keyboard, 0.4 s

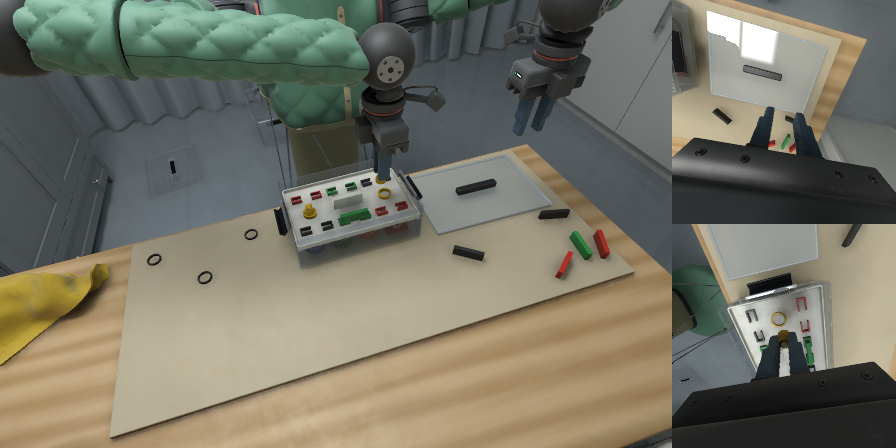R 51 445 528, -1 100 -1, 28 0 -96, 13. L 323 405 580, -1 100 0, 96 1 27, 28. Camera 587, -6 74 67, 100 8 0

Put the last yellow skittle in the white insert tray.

R> d8 f25 w8 x4
